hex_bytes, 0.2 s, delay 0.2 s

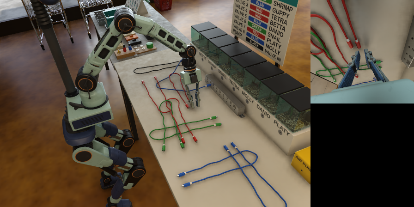R 122 888 1061, 9 94 -33, 96 0 28, 19. Base. Camera 929, -7 63 77, 99 10 0

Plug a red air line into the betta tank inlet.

81D7FA833800800800DD6800800800
